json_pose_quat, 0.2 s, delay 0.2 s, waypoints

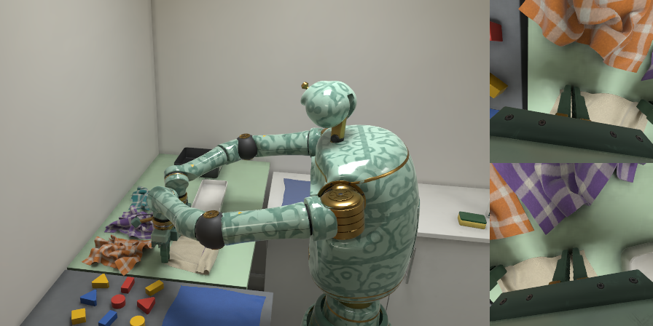R 611 -63 13, 0 0 -100, 1 -100 0, 8. L 608 87 13, 0 0 -100, 1 -100 0, 5. Base. Camera 208 1188 857, 13 -91 -40, -99 -15 3
{"right": {"position": [0.611, -0.063, 0.013], "rotation": [0.000, 1.000, 0.005, 0.000], "gripper": 0.008}, "left": {"position": [0.608, 0.087, 0.013], "rotation": [0.002, -1.000, -0.003, -0.002], "gripper": 0.005}, "base": [0.000, 0.000, 0.000]}

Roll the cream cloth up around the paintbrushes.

{"right": {"position": [0.606, -0.063, 0.027], "rotation": [0.000, 1.000, -0.002, -0.002]}, "left": {"position": [0.601, 0.087, 0.029], "rotation": [0.002, -1.000, -0.004, -0.003], "gripper": 0.003}}
